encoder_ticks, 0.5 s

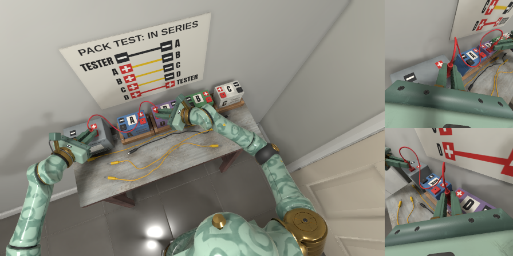R joints 68 21 -45 95 -143 61 -16, 667 5 136, 57 70 -43, 78 -63 0, 11. L joints 77 62 -56 96 -95 46 -33, 668 267 153, 65 -60 -46, -68 -73 -1, 11. Torso joints 195. Base. Camera 255 54 922, 36 -17 -92, -36 -93 4
2827,2283,1532,3128,422,2747,1864,11,2925,2753,1411,3141,965,2571,1668,11,195,0,0,2048

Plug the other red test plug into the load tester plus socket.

2825,2279,1517,3104,422,2747,1853,0,2918,2737,1398,3119,961,2578,1651,0,194,0,0,2048
